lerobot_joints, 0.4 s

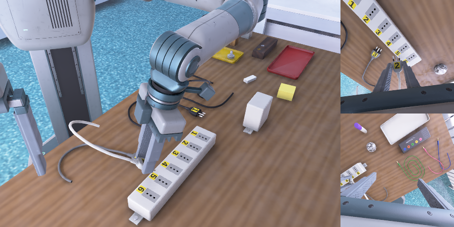R joints 100 8 -82 56 -87 103 -132, 739 -46 245, 0 0 -100, 0 -100 0, 128. L joints 92 43 -92 95 -79 79 -31, 635 198 96, -3 -24 -97, 99 13 -6, 33. Torso joints 591. Camera 1080 130 584, -76 21 -62, 26 97 1
{"right_j1.pos": 100.3, "right_j2.pos": 8.4, "right_j3.pos": -82.3, "right_j4.pos": 55.7, "right_j5.pos": -86.8, "right_j6.pos": 103.3, "right_j7.pos": -131.7, "right_grip.pos": 100, "left_j1.pos": 92.0, "left_j2.pos": 42.7, "left_j3.pos": -92.4, "left_j4.pos": 95.4, "left_j5.pos": -79.0, "left_j6.pos": 78.9, "left_j7.pos": -30.6, "left_grip.pos": 26, "t1.pos": 591.3}

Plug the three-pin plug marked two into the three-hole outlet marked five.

{"right_j1.pos": 99.9, "right_j2.pos": 8.6, "right_j3.pos": -82.4, "right_j4.pos": 56.1, "right_j5.pos": -87.0, "right_j6.pos": 102.9, "right_j7.pos": -131.5, "right_grip.pos": 100, "left_j1.pos": 83.6, "left_j2.pos": 56.0, "left_j3.pos": -87.8, "left_j4.pos": 104.0, "left_j5.pos": -84.3, "left_j6.pos": 55.0, "left_j7.pos": -20.5, "left_grip.pos": 18, "t1.pos": 597.3}
